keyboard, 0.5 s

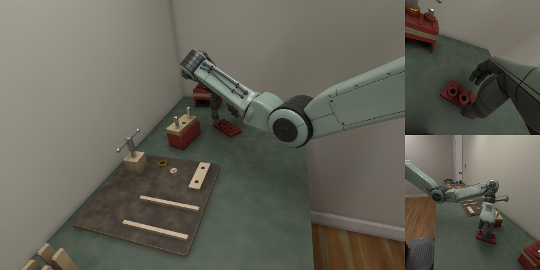R 54 421 775, 1 100 0, 84 -1 54, 68, tips 19 13 149, 31 100 150, 9 99 150, -13 48 79. Base. Camera 1302, -5 54 84, 100 9 0

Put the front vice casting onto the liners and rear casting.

> a2 f26 w1 l1
